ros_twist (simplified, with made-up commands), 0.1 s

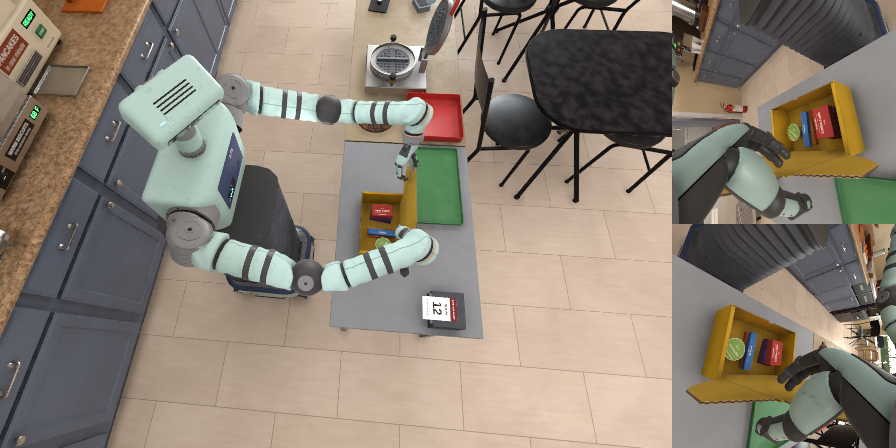R 642 -116 247, 47 11 -88, -64 73 -25, 44, tips 13 11 105, 18 67 105, 4 67 105. L 639 136 246, 47 -10 -88, 62 75 25, 44, tips 12 -11 105, 18 -68 105, 3 -67 105. Base. Camera 469 -450 1171, -6 37 -93, 100 9 -3

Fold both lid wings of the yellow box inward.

right_twist: {linear: {x: 0.011, y: -0.003, z: -0.107}, angular: {x: 0.12, y: -0.02, z: -0.08}}
right_gripper: {position: 0.044}
right_thumb: {thumb_x: 0.000, thumb_y: 0.000, thumb_z: 0.000}
right_index: {index_x: 0.000, index_y: 0.000, index_z: 0.000}
right_middle: {middle_x: 0.000, middle_y: 0.000, middle_z: 0.000}
left_twist: {linear: {x: 0.006, y: 0.003, z: -0.098}, angular: {x: -0.05, y: 0.08, z: 0.09}}
left_gripper: {position: 0.044}
left_thumb: {thumb_x: 0.000, thumb_y: 0.000, thumb_z: 0.000}
left_index: {index_x: 0.000, index_y: 0.000, index_z: 0.000}
left_middle: {middle_x: 0.000, middle_y: 0.000, middle_z: 0.000}
cmd_vel: {linear: {x: 0.000, y: 0.000}, angular: {z: 0.00}}
